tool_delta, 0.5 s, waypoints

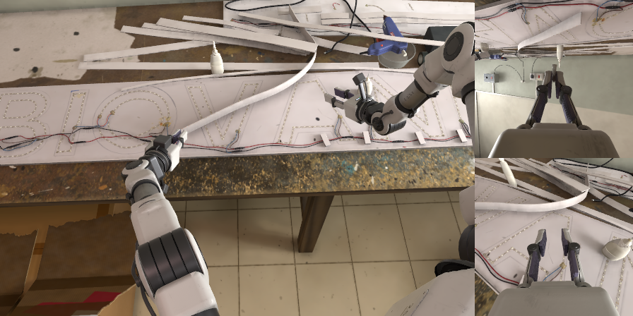R 244 966 764, -49 44 75, 84 0 55, 28. L -200 873 571, 25 50 83, -96 0 29, 5. Camera 1067, -5 87 50, 100 5 0

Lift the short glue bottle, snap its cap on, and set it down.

R457607463493500503550 L499499500500500500495
